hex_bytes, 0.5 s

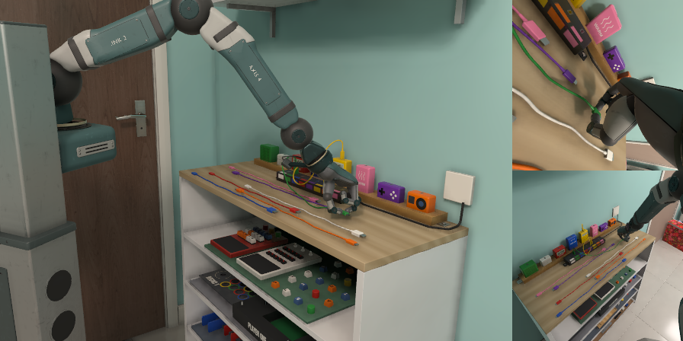R 219 363 1014, 12 95 -28, 91 0 40, 2, tips 18 34 106, 19 58 108, 7 44 64. Base. Camera 376, 0 24 97, 100 -1 0

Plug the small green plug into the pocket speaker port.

8BA7AE4AB7FB8757DFFFF800800800800800800800800800800800800
